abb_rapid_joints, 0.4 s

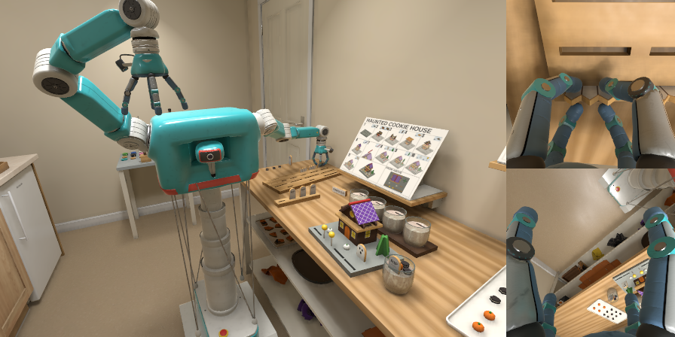R joints 131 62 -81 88 -48 110 151, 371 -195 531, 0 0 -100, 0 100 0, 126, tips 0 -73 123, 72 0 123, 0 72 123, -72 0 123. L joints -52 44 69 53 -116 87 -126, -216 778 39, 0 0 -100, 79 -61 0, 29, tips 0 21 123, 21 0 123, 0 -21 123, -21 0 123. Torso joints 468. Base. Camera 1098 -236 598, -87 36 -33, 40 92 -5
T_ROB_R: MoveAbsJ [130.7,61.7,-81.3,87.9,-47.9,110.4,151.0], vmax, fine, tool0;
T_ROB_R: g_MoveTo 126.1;
T_ROB_R: Set_thumb [0.0,-72.6,123.2];
T_ROB_R: Set_index [72.4,0.0,123.3];
T_ROB_R: Set_middle [0.0,72.4,123.3];
T_ROB_R: Set_ring [-72.4,0.0,123.3];
T_ROB_L: MoveAbsJ [-51.7,44.4,69.1,52.8,-116.0,87.0,-126.4], vmax, fine, tool0;
T_ROB_L: g_MoveTo 29.2;
T_ROB_L: Set_thumb [0.0,21.4,122.9];
T_ROB_L: Set_index [21.3,0.0,123.0];
T_ROB_L: Set_middle [0.0,-21.2,122.8];
T_ROB_L: Set_ring [-21.2,0.0,122.8];
Set_torso [467.5];
Set_base [0.0,0.0,0.0];

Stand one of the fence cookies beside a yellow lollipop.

T_ROB_R: Set_thumb [0.0,-72.5,123.2];
T_ROB_R: Set_middle [0.0,72.3,123.3];
T_ROB_R: Set_ring [-72.3,0.0,123.3];
T_ROB_L: MoveAbsJ [-51.1,44.4,68.6,52.0,-116.2,86.1,-126.7], vmax, fine, tool0;
T_ROB_L: g_MoveTo 29.7;
T_ROB_L: Set_thumb [0.0,21.0,122.9];
T_ROB_L: Set_index [21.2,0.0,122.9];
T_ROB_L: Set_middle [0.0,-21.2,122.6];
T_ROB_L: Set_ring [-21.6,0.0,122.8];
Set_base [-0.2,0.0,0.0];
